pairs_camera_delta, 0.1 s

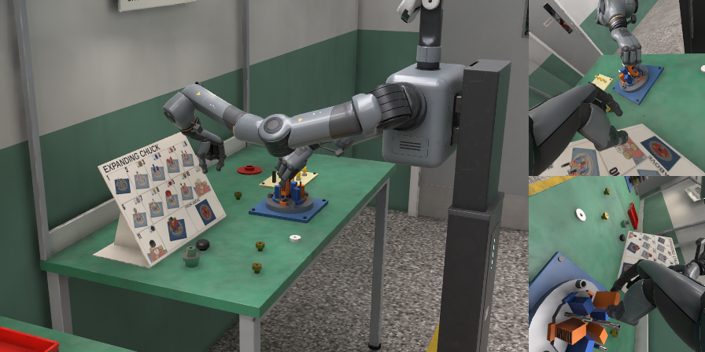R 64 14 2259, -38 70 60, -66 26 -71, 10, tips 16 28 123, 25 63 125, 6 44 64, -13 42 57. L -162 -27 2178, 0 95 31, -73 21 -65, 16, tips 17 -24 124, 25 -69 125, 6 -44 74, -13 -40 66. Base. Camera 813, 0 -95 -31

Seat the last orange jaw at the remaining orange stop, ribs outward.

R: position x=+0 y=+10 z=+2 grip=-10 thumb thumb_x=+2 thumb_y=+10 thumb_z=-2 index index_x=-1 index_y=-10 index_z=-3 middle middle_x=+0 middle_y=+0 middle_z=+0 ring ring_x=+0 ring_y=+0 ring_z=+0 | L: position x=+0 y=+0 z=+0 grip=-1 thumb thumb_x=+0 thumb_y=+1 thumb_z=+0 index index_x=+0 index_y=+0 index_z=+0 middle middle_x=+0 middle_y=+0 middle_z=-1 ring ring_x=+0 ring_y=+0 ring_z=+0 | base forward=+0 left=+0 turn_left=+0.0
